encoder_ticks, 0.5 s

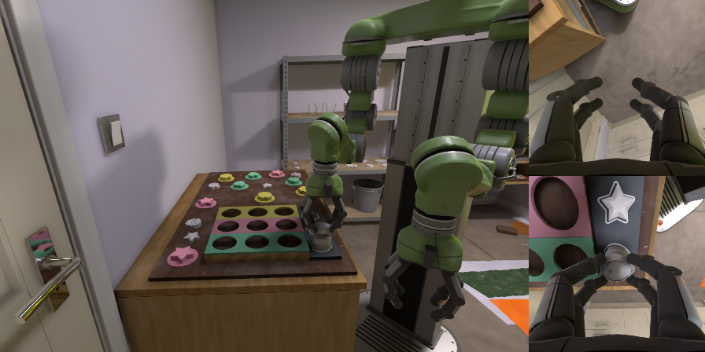R joints -19 -24 72 69 67 -156 -53, 430 -75 91, 0 0 -100, -76 65 0, 28, tips 18 -22 146, 18 22 146, -18 22 146, -18 -23 146. L joints 0 -12 72 49 54 -140 -17, 512 199 79, 0 0 -100, -33 94 0, 41, tips 19 29 146, 18 -29 147, -18 -30 147, -18 29 147. Torso joints 737. Base. Camera 963 310 456, -62 -72 -33, -75 66 -3
1827,1770,2862,2832,2806,276,1440,28,18,-22,146,18,22,146,-18,22,146,-18,-23,146,2049,1914,2867,2604,2662,456,1858,41,19,29,146,18,-29,147,-18,-30,147,-18,29,147,737,0,0,2048

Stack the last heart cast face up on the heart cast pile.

1828,1776,2823,2835,2739,355,1373,13,18,-15,144,18,10,143,-18,11,143,-18,-11,143,2049,1914,2861,2607,2658,462,1854,41,19,29,146,18,-29,147,-18,-29,147,-18,29,147,740,0,0,2048
